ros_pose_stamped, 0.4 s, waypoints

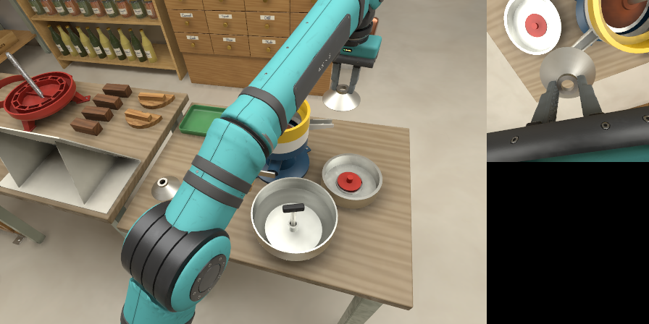R 877 -419 258, 0 0 -100, 30 95 0, 28. Camera 274 -343 721, 60 20 -78, 18 -98 -12
pose: {position: {x: 0.8768, y: -0.4185, z: 0.2580}, orientation: {x: -0.151, y: -0.989, z: 0.000, w: 0.001}}
gripper: {position: 0.0281}

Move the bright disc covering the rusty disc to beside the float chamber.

pose: {position: {x: 0.8978, y: -0.5139, z: 0.1304}, orientation: {x: -0.139, y: -0.990, z: -0.002, w: -0.001}}
gripper: {position: 0.0002}
